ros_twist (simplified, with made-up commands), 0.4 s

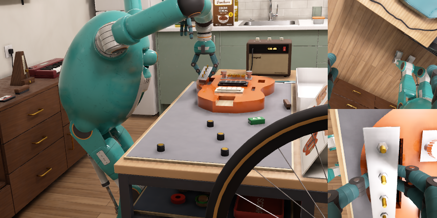R 398 0 942, 1 8 -100, 99 -13 0, 24, tips 0 -21 144, 12 20 145, -12 20 146. L 289 452 1055, 0 0 -100, 34 -94 0, 126, tips 0 75 145, 12 -74 147, -12 -74 147. Base. Camera 468 -1771 1324, -14 95 -29, 99 13 -4

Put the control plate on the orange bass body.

right_twist: {linear: {x: 0.024, y: -0.008, z: -0.003}, angular: {x: 0.00, y: 0.00, z: 0.00}}
right_gripper: {position: 0.009}
right_thumb: {thumb_x: 0.000, thumb_y: 0.000, thumb_z: 0.000}
right_index: {index_x: 0.000, index_y: 0.000, index_z: 0.000}
right_middle: {middle_x: 0.000, middle_y: 0.000, middle_z: 0.000}
left_twist: {linear: {x: 0.000, y: 0.000, z: 0.000}, angular: {x: 0.00, y: 0.00, z: 0.00}}
left_gripper: {position: 0.126}
left_thumb: {thumb_x: 0.000, thumb_y: 0.000, thumb_z: 0.000}
left_index: {index_x: 0.000, index_y: 0.000, index_z: 0.000}
left_middle: {middle_x: 0.000, middle_y: 0.000, middle_z: 0.000}
cmd_vel: {linear: {x: 0.000, y: 0.000}, angular: {z: 0.000}}
